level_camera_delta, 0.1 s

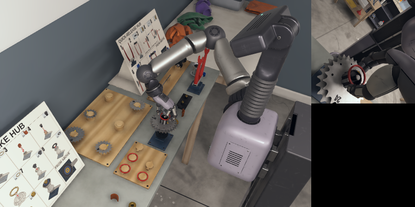R 124 851 908, 0 100 0, 91 0 -42, 36, tips 13 16 104, 20 65 105, 5 64 105, -8 36 47. Base. Camera 1816, 7 66 75, 99 -10 0

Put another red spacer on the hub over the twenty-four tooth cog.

R497502499500500500485t500511498i499493499m500495499r500500500 B500500500
